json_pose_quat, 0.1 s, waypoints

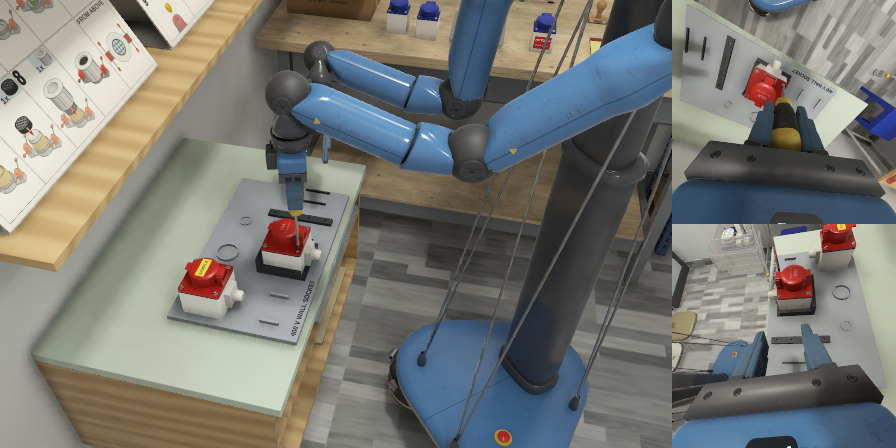R 412 -315 163, 43 64 -64, 83 -55 0, 47. L 530 -139 232, 0 0 -100, 41 91 0, 30. Base. Camera 868 694 1025, -33 -64 -69, -89 46 -1
{"right": {"position": [0.412, -0.315, 0.163], "rotation": [0.200, -0.798, -0.428, -0.374], "gripper": 0.047}, "left": {"position": [0.530, -0.139, 0.232], "rotation": [0.001, -0.211, -0.978, 0.001], "gripper": 0.030}, "base": [0.000, 0.000, 0.000]}

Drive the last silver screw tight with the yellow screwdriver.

{"right": {"position": [0.413, -0.314, 0.163], "rotation": [0.203, -0.797, -0.430, -0.373]}, "left": {"position": [0.529, -0.140, 0.233], "rotation": [0.001, -0.081, -0.997, 0.001], "gripper": 0.000}}
